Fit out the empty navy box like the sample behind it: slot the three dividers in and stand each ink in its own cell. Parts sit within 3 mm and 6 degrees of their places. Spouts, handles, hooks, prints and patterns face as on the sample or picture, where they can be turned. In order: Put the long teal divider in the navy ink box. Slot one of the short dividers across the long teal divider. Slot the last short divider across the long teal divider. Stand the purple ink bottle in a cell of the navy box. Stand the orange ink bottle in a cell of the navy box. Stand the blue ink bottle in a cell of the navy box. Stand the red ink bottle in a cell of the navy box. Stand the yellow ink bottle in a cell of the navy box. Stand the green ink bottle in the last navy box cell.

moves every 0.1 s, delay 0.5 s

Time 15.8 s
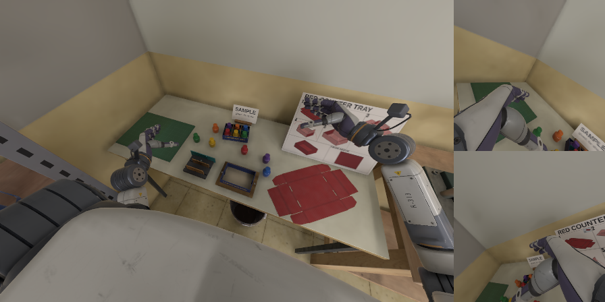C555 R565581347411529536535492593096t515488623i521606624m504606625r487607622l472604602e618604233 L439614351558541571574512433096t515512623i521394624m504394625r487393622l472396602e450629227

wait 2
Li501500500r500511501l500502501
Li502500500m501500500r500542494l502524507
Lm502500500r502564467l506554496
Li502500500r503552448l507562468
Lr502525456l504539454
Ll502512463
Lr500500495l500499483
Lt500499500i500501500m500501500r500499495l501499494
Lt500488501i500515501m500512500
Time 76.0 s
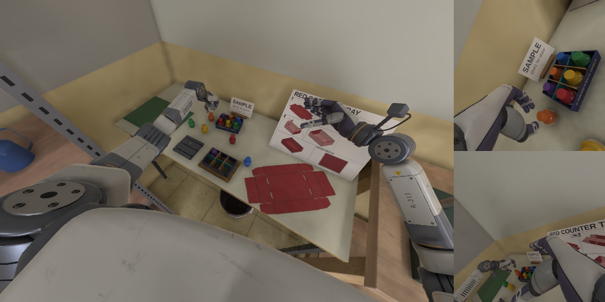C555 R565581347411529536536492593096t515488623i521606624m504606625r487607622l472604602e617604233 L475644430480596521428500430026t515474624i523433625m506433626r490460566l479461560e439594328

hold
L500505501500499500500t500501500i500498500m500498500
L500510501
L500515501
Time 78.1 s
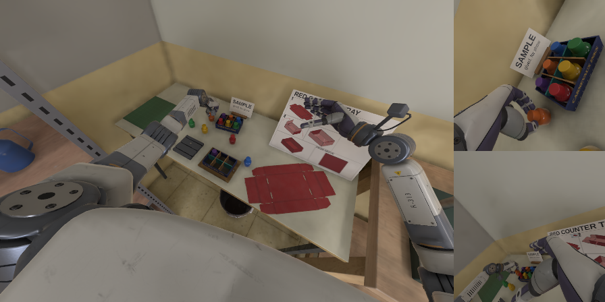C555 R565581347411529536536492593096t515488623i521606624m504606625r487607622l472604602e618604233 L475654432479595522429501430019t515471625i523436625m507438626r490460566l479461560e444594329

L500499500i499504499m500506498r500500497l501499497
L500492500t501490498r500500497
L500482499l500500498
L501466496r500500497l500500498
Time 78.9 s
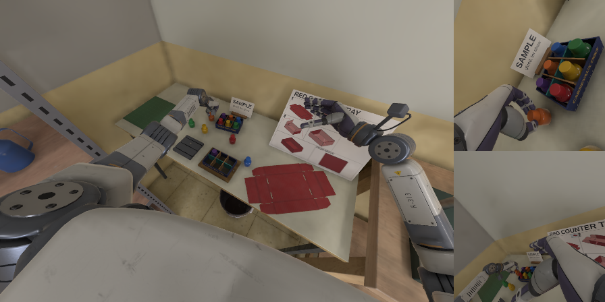C555 R565581347411529536536492593096t515488623i521606624m504606625r487607622l472604602e618604233 L475652431479595522429500430017t515470624i523437625m506439626r490459561l479460555e444594328

L514495441499502499500r499499498l500499499
L515500439l500499499
L515501439499502499500r500499499
L515501439
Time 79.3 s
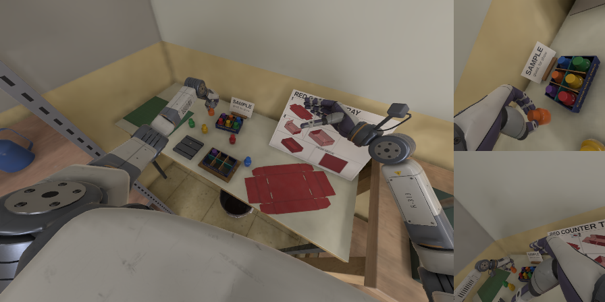C555 R565581347411529536535492593096t515488623i521606624m504606625r487607622l472604602e618604233 L477638425479595522428501430017t515470624i523437625m506439625r491459558l479459553e436595326

L515501439
L515501439499501499500
L515501439499502499500
L514500441
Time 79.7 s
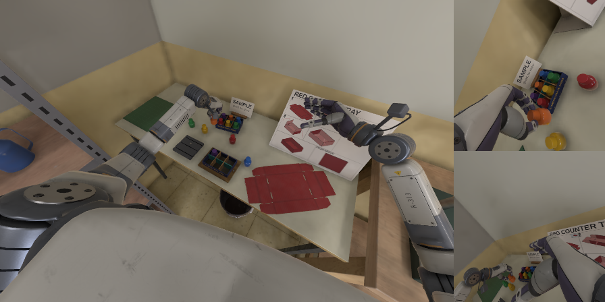C555 R565581347411529536535492593096t515488623i521606624m504606625r487607622l472604602e618604233 L482635403480595523427501432016t515470624i523438625m507439626r490458556l478458551e424605316

L514501443499502500500
L513504449
L511507458m499509496r500499500
L507509473
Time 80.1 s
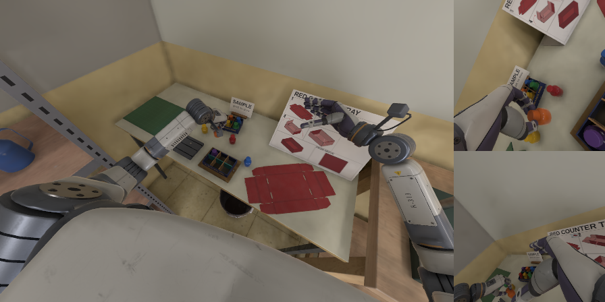C555 R565581347411529536535492593096t515488623i521606624m504606625r487607622l472604602e618604233 L488636380481596523426502433016t515470624i523438625m507439626r490458556l478458551e418611306

L504510485
L501507494
hold
L500500500500501499500
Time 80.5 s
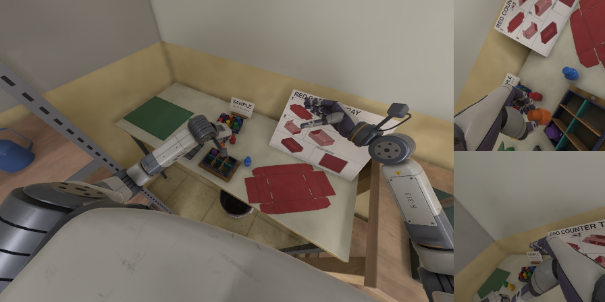C555 R565581347411529536535492593096t515488623i521606624m504606625r487607622l472604602e618604233 L493636359482596523424501435016t515470624i523438625m507439626r490458556l478458551e414616297

hold
hold
hold
L500506500
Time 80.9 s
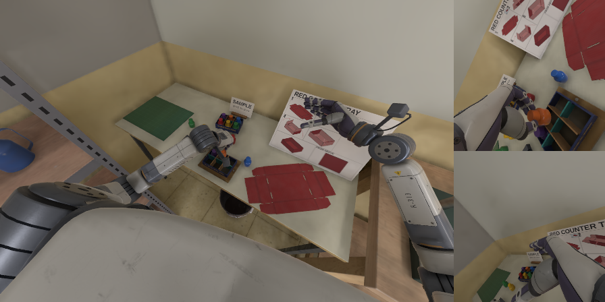C555 R565581347411529536535492593096t515488623i521606624m504606625r487607622l472604602e618604233 L494639353482596522424501435016t515470624i523438625m506439625r490457556l478458551e414618292

L500513500
L500520500
L500521500
L499522500
L500520500
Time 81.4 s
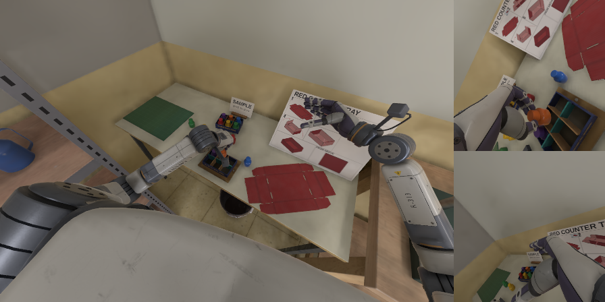C555 R565581347411529536535492593096t515488623i521606624m504606625r487607622l472604602e618604233 L495639353483596522424502435016t515470624i523438625m506439625r490457556l478458551e414618292

L500516500
L500511499
L500505500
L500502500
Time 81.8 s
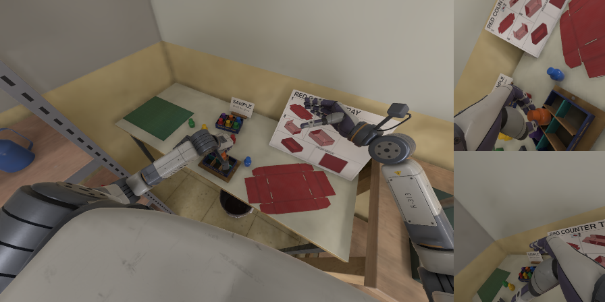C555 R565581347411529536536492593096t515488623i521606624m504606625r487607622l472604602e618604233 L495646354483596522424502435016t515470624i523438625m506439625r490457556l478458551e413619290

hold
hold
Lt500490497i500504499m500507497
L500501500t500497499i500501500m500502499
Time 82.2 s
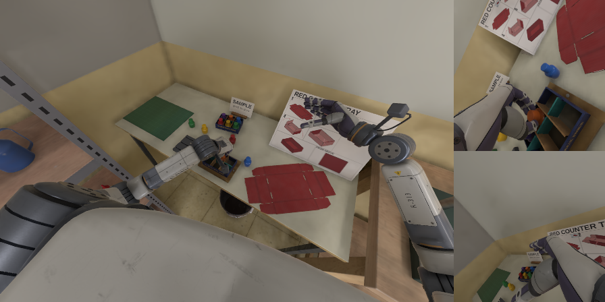C555 R565581347411529536536492593096t515488623i521606624m504606625r487607622l472604602e618604233 L494652354483596522424502435016t515470624i523438625m506439625r490457556l478458551e413620288

Lt500501500i500499500m500499500
Lt500503500i500497500m500497500
L500500500t500503500i500496500m500496500
L500498500
L500492500t500503500i500499500
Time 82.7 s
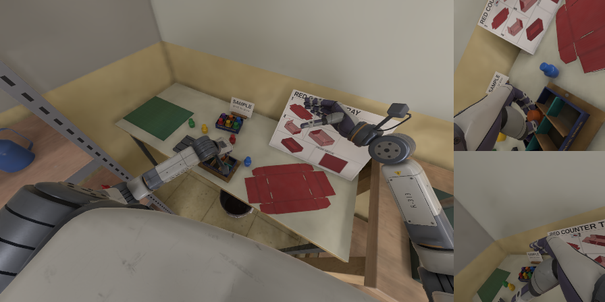C555 R565581347411529536536492593096t515488623i521606624m504606625r487607622l472604602e618604233 L494653354483596522424502435017t515470624i524438625m506439625r490457556l478458551e413620287

L501485500
L510476499t500501500m500498500r500501502l500501502
L521472497t500499500r500503504
L537477495499500500500t500499500r500502506l501502506
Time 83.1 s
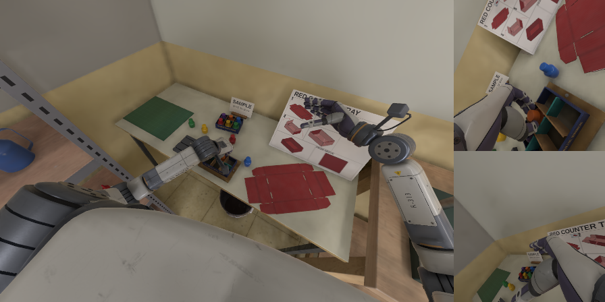C555 R565581347411529536536492593096t515488623i521606624m504606625r487607622l472604602e618604233 L494653354483596523424502435021t515472624i524435625m506436625r490457556l478458551e413620287

L548488494i500499500r500500504l500501503
L553497493r500500503l501503504
L552501493499500500500r500500502l501501503
L543505494r500500502l501501503
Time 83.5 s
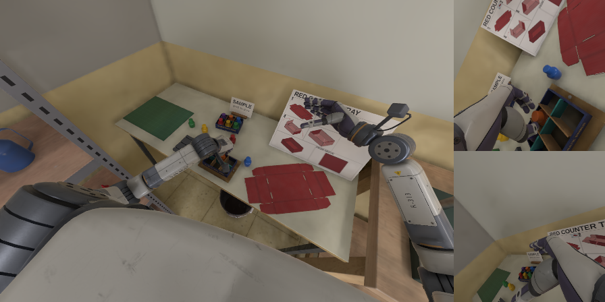C555 R565581347411529536535492593096t515488623i521606624m504606625r487607622l472604602e618604233 L495648354483596523424502435026t515475624i524434625m506434625r490457556l478458551e414619289

L534508496499500500500r500500502
L521510497r500500502l500500501
L511510498
L503507499r500501501
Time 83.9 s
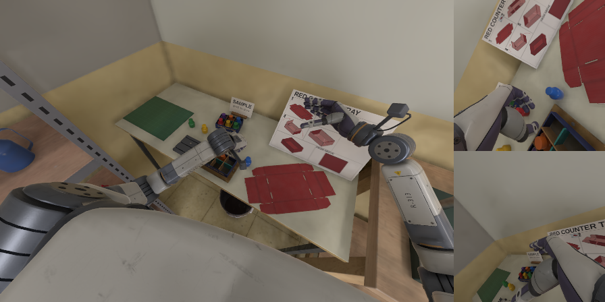C555 R565581347411529536536492593096t515488623i521606624m504606625r487607622l472604602e618604233 L512642351483596522424501435026t515474624i524433625m506433625r490459562l478460556e430623295

L500504500
hold
hold
L500500500
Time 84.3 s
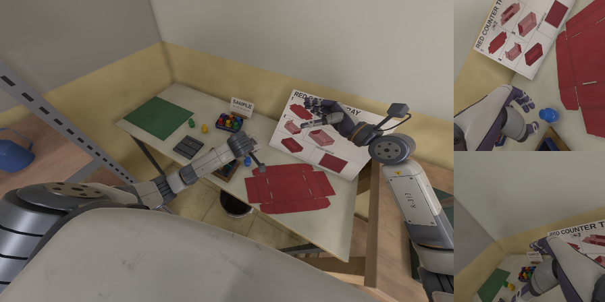C555 R565581347411529536536492593096t515488623i521606624m504606625r487607622l472604602e617604233 L525644350483596520424500435026t515474624i524433625m506433625r490459565l479461559e442624296

hold
hold
L500504500t500502500i500499500m500499500
L500509500e497500500
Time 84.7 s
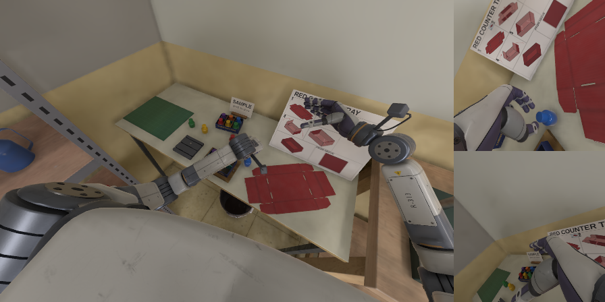C555 R565581347411529536535492593096t515488623i521606624m504606625r487607622l472604602e618604233 L526646349483596520424500435026t515474624i524433625m506433625r490460566l479461559e443625295

L500515499i500499500
L500516500
L500514500
L500510500
L500505500
hold
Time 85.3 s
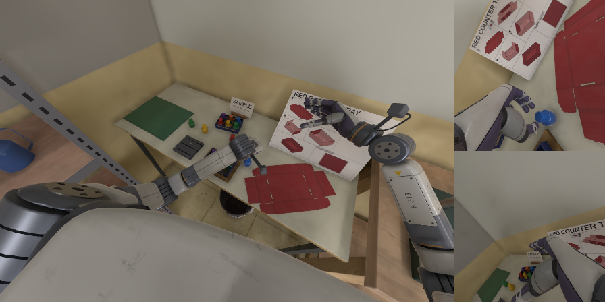C555 R565581347411529536536492593096t515488623i521606624m504606625r487607622l472604602e618604233 L526648349483596520424500435028t515475624i524432625m506432626r490460566l479461559e442625295

hold
hold
Lt500495500i500505500m500505500
hold
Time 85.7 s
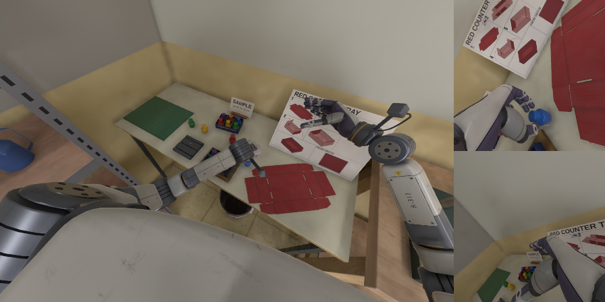C555 R565581347411529536535492593096t515488623i521606624m504606625r487607622l472604602e618604233 L526653349483596520424500435029t515476624i524432625m506432626r490460566l479461559e442625294

Lt500495500i500505500m500505500
Lt500496500i500505500m500506500
Lt500501500i500505500m500506500
Lt500498499i500501499m500501499
Lt501491498i499502499m500502498r500499499l500499499
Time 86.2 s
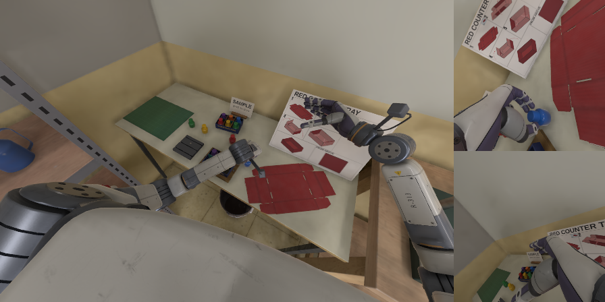C555 R565581347411529536536492593096t515488623i521606624m504606625r487607622l472604602e618604233 L526653349483596520424500435024t515473624i524434625m506434626r490460566l479461559e441625294

Lt502484496i499503498m500503497r500500497l501500497
L500496500t501485496i499506498m500506497
L500487500i499507498m500507497r500500497l501500497
L498473500i499508498r500500497l500500497
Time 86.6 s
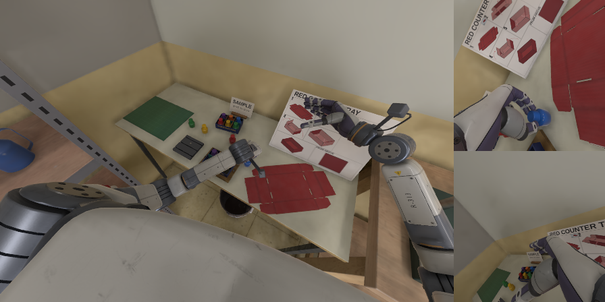C555 R565581347411529536536492593096t515488623i521606624m504606625r487607622l472604602e618604233 L526653349483596520424500435019t515473625i524439626m506439626r490460566l479461559e441625294

L495458500
L482456499r500500497l500500498
L464467497499500499500
L453483495r500499497l500499498
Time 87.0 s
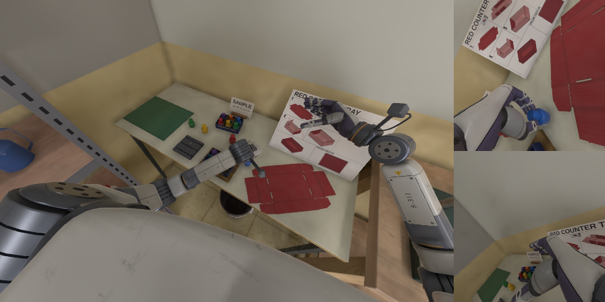C555 R565581347411529536536492593096t515488623i521606624m504606625r487607622l472604602e618604233 L526653349483596520424500435016t515469624i524437625m506438625r490460563l479461557e441625294

L453497495
L464505496
L478510498r499499499l500499499
L490509499
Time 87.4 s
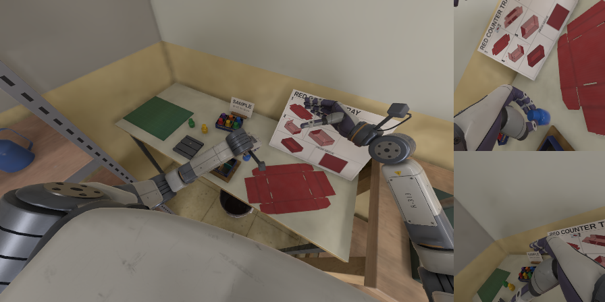C555 R565581347411529536535492593096t515488623i521606624m504606625r487607622l472604602e617604233 L522638349483596521424501435016t515469624i524438625m506438625r491460560l479461554e441623297

hold
Lr500499499l500499499
hold
hold
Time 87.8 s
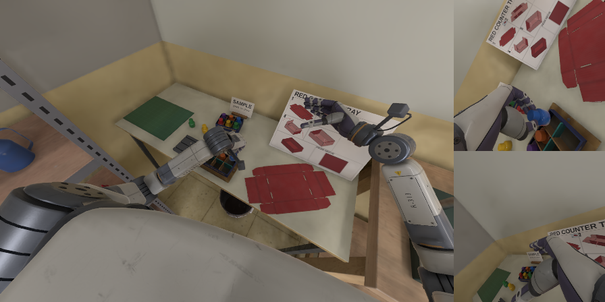C555 R565581347411529536535492593096t515488623i521606624m504606625r487607622l472604602e618604233 L506637347484597520424501435016t515469624i524438625m506438625r491459557l479460552e427622294

hold
L500507501500500499500
L499514501
L499520500500500499500
L499521499
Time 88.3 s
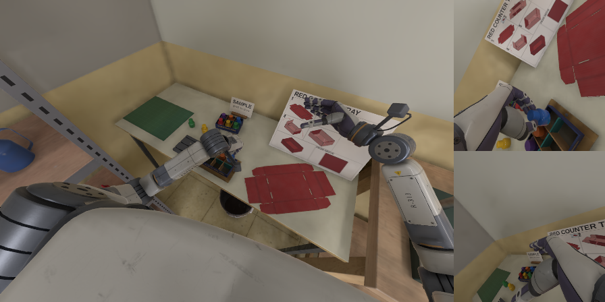C555 R565581347411529536535492593096t515488623i521606624m504606625r487607622l472604602e618604233 L505639347484597520424501435016t515469624i524438625m506438625r490458556l478458551e423622292

L500521500
L500520500
L500516500
L500511500
L500506500
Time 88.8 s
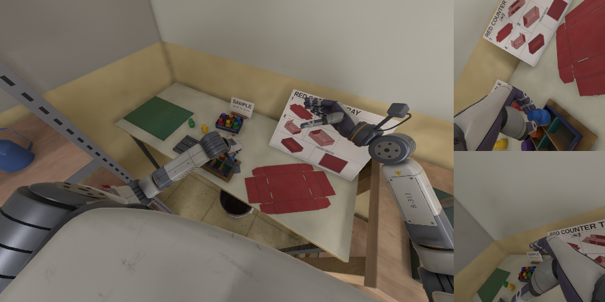C555 R565581347411529536535492593096t515488623i521606624m504606625r487607622l472604602e618604233 L504644347485597519424501435016t515469624i524438625m506438625r490458556l478458551e422623289

hold
hold
Lt501490497i499505498m500505498r500499500
L500501500t500497499i500502499m500502499
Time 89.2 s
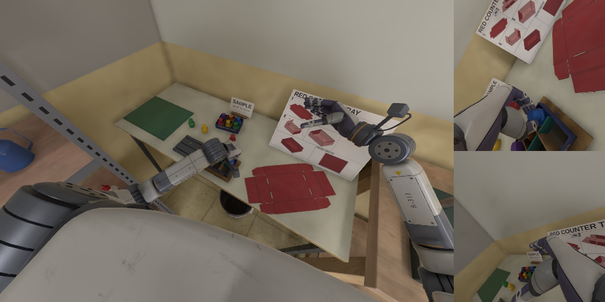C555 R565581347411529536536492593096t515488623i521606624m504606625r487607622l472604602e618604233 L504651347485597520424501435016t515469624i524438625m506438625r490458556l478458551e421623287

Lt500501500i500499500m500499500r500501500
Lt500503500i500497500m500497500r500501500
L500500499i500497500m500497500
L500498500
L500490500
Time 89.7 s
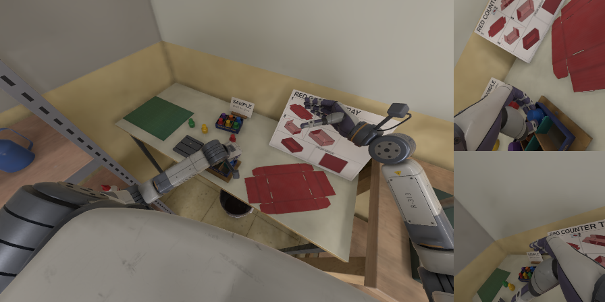C555 R565581347411529536536492593096t515488623i521606624m504606625r487607622l472604602e618604233 L504652347485597520424502435016t515469624i524438625m506438625r490458556l478458551e421624287

L500482503i500499500
L501475514501502500500i500499500m500499500r500500503l501502502
L503473529501504501500r500501504l501502505
L504479545501506501500i499499500m500499500r500501507l500501504
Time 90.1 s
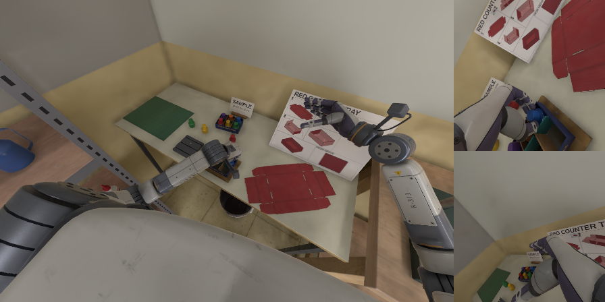C555 R565581347411529536536492593096t515488623i521606624m504606625r487607622l472604602e618604233 L504653347485597520424502435021t515472624i524435625m506435625r490458556l478458551e421624287

L505489555500507501500t500501500l500501503
L506498560500507501500r500501504l500501505
L506500558501507501500r500500502
L505504550501506501500r500500502l500499503
